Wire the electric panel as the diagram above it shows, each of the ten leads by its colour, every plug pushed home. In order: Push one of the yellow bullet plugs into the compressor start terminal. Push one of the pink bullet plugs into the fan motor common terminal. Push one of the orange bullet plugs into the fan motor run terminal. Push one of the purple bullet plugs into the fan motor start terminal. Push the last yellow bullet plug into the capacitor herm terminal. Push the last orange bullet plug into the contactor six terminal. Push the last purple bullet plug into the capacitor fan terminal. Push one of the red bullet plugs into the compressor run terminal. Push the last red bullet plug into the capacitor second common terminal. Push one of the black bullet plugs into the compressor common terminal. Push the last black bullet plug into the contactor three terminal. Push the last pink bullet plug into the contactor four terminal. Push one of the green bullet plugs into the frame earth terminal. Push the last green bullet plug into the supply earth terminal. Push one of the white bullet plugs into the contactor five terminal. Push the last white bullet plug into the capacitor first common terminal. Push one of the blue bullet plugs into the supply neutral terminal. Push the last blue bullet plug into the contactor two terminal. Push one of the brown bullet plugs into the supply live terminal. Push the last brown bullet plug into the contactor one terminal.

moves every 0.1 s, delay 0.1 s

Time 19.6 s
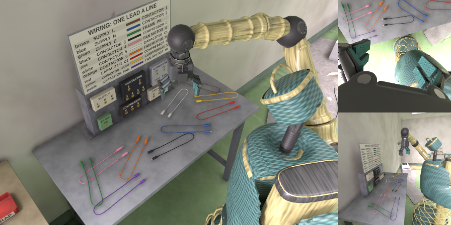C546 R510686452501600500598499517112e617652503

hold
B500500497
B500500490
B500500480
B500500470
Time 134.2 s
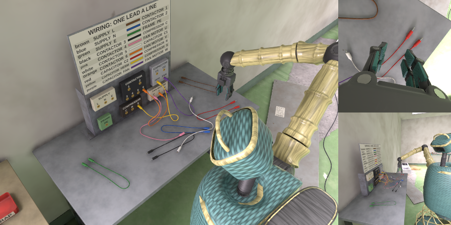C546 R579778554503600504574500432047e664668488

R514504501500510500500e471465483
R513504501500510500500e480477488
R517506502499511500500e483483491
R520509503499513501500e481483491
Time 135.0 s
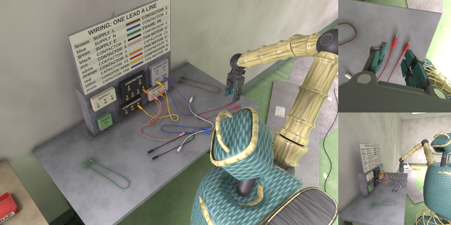C546 R590782555503600502552500415047e650653481

hold
hold
R500499499
R499499499
hold
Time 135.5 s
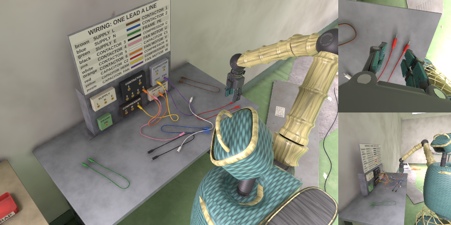C546 R590782555503600502552500415047e650652481

hold
hold
hold
R498509500500500500476
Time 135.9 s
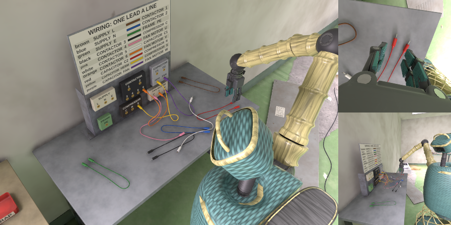C546 R590782555503600502552500415047e650652481

R497518500500501500500
R496523500500502500500e491506513
R497523500e492507514
R499519500500501500500e494506511
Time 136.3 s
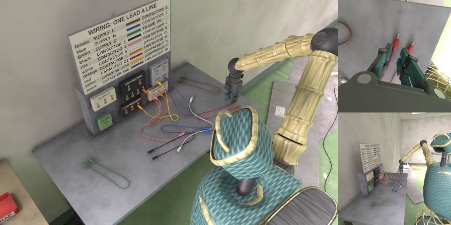C546 R588791555503600501551500414023e646655486

R500514499e496505508
R499509499e497503505
R499506499e497502504
R499503500e499501502
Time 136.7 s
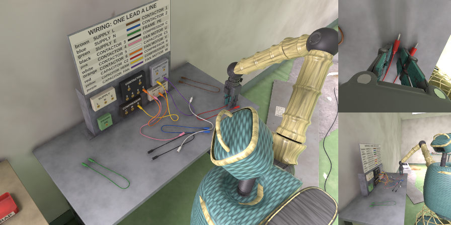C546 R588796555503600501550500414023e645656489

Re500501501
hold
hold
R499502499500500500490
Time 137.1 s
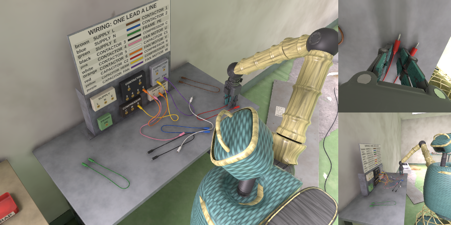C546 R588796555503600501550500414023e645656489

R499502499500500500490
R499502499500500499490
R500501499500500499487
hold
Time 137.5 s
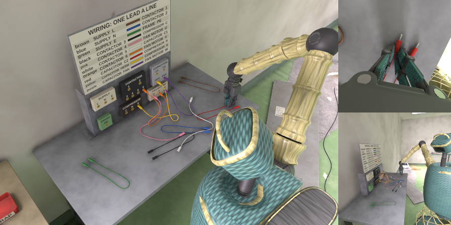C546 R588796555503600501550500414011e644656489

R501501499
R501499500
R501488500
R500475499e509493487
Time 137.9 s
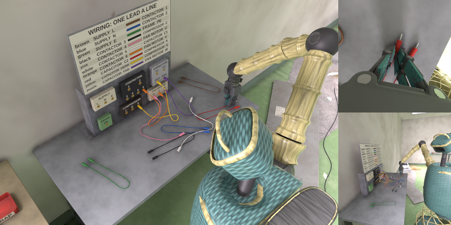C546 R588794555503600501550500414010e645655488

R498466497500498500500e511491482
R495463497500496500500e510490481
R493462497500496500500e495482479
R493462497500496500500e467466472
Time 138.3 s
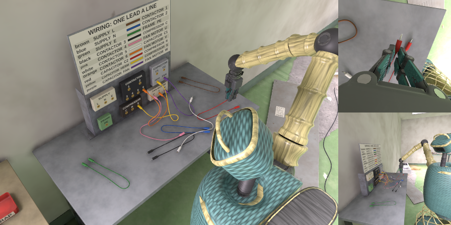C546 R587779554503600502554500416010e647650479

R493461495500495499500e447459466
R492461494500494499500e442462463
R491459495500494500500e441467461
R492456496499494500500e439471459
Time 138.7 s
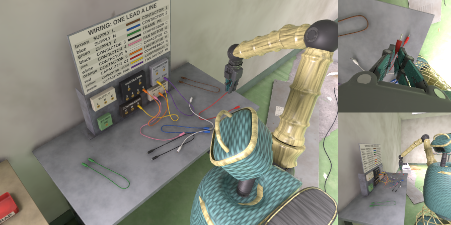C546 R583760552503600502562500421010e623633463

R491453495499494500500e440476459
R488447493500492500500e438480456
R488442493500491500500e438485455
R488438493500491499500e441490457
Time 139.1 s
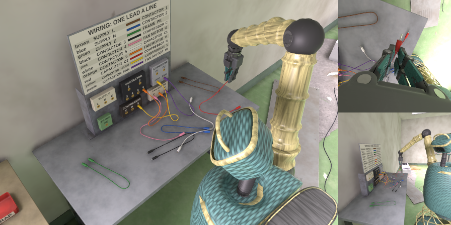C546 R579739550502600503569501428010e597624444

R488436493499491499500e448495461
R488436493499491500500e455499466
R488436493499491500500e463501471
R488436493499491500500e470502477
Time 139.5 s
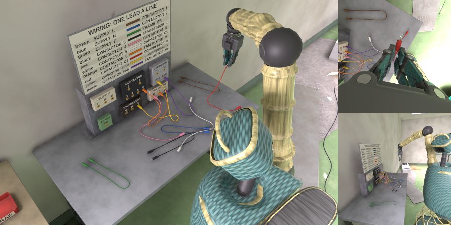C546 R573711547502600503579500438010e577623429

R489435493499491500500e476503481
R489435493499491500500e482503486
R489436493499491499500e488502491
R489435495500491499500e493501495
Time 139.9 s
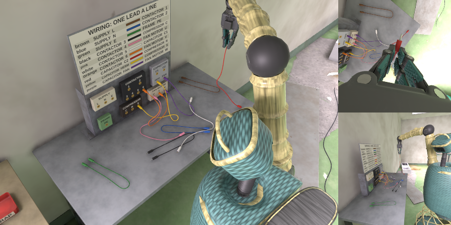C546 R567679543502600503587500451010e568624422

R490435496500490500500e499500500
R494443504499489500500e508499512
R500456517499488500500e517499526
R508485533499488500500e519501537
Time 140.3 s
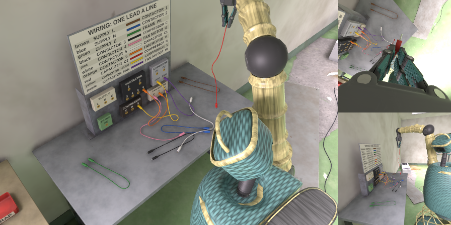C546 R565656546502600504595500468010e570624426

R516518545499489500500
R519539550500490500500
R519544551500491500500
R517546548501491500500
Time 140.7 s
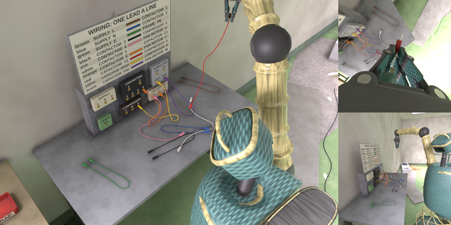C546 R571669565501600502598500481010e578627444

R514549546501490500500
R504553533501488500500
R488556517501487500500
R473551496501488500500
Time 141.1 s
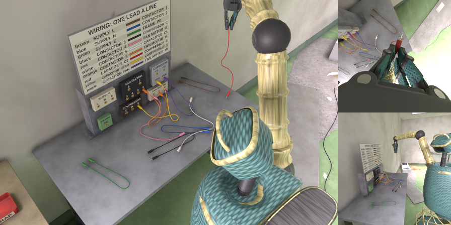C546 R572692579500600502600500498010e581630457

R463544480501489500500
R459538470501490500500e483495479
R458534466500490500500e481496477
R457532465500491500500
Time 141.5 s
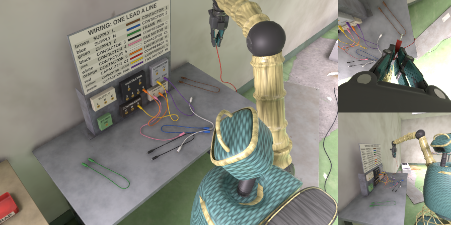C546 R552711567500600504599499516010e574629450

R457531466499491500500
R457531465499491500500
R457532465500491501500
R457532465500491501500
